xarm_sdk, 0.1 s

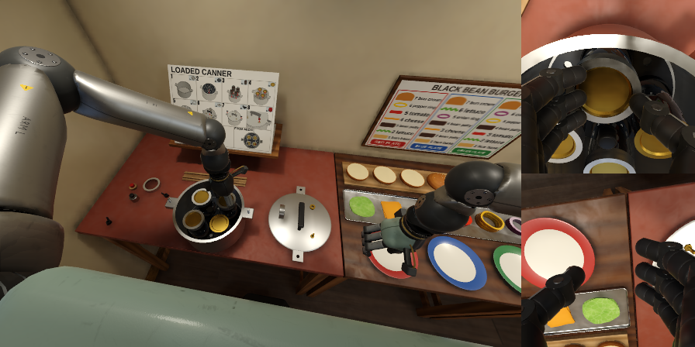R 354 -297 1009, 1 1 -100, 6 100 1, 45, tips 0 -30 145, 23 32 147, 0 32 147, -23 33 147. L 470 194 950, 2 2 -100, -79 -61 -3, 38, tips 0 29 144, 23 -28 146, 0 -27 146, -23 -27 147. Base. Camera 126 10 1591, 59 10 -80, 16 -99 0
right.set_servo_cartesian([353.9, -297.5, 1008.7, 179.6, 0.7, 176.7])
right.set_gripper_position(305)
right.move_thumb(0.0, -30.5, 145.3)
right.move_index(23.0, 32.5, 146.9)
right.move_middle(0.0, 32.4, 147.0)
right.move_ring(-23.0, 32.5, 146.7)
left.set_servo_cartesian([469.7, 194.2, 950.2, -178.2, 0.2, -52.1])
left.set_gripper_position(256)
left.move_thumb(0.0, 28.5, 144.2)
left.move_index(23.0, -27.6, 146.5)
left.move_middle(0.0, -27.1, 146.4)
left.move_ring(-23.0, -27.0, 146.5)
base.move(0.0, 0.0, 0.0)

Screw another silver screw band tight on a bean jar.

right.set_servo_cartesian([354.9, -296.8, 1008.4, 179.7, 0.6, 176.7])
right.set_gripper_position(306)
right.move_thumb(0.0, -30.5, 145.2)
right.move_index(23.0, 32.7, 147.1)
right.move_middle(0.0, 32.2, 146.2)
right.move_ring(-23.0, 33.2, 147.0)
left.set_servo_cartesian([470.0, 194.2, 952.4, -179.2, 0.2, -49.4])
left.set_gripper_position(261)
left.move_thumb(0.0, 29.5, 145.2)
left.move_index(23.0, -28.1, 148.0)
left.move_middle(0.0, -27.0, 147.0)
left.move_ring(-23.0, -28.9, 148.0)
base.move(0.1, -0.1, 0.0)
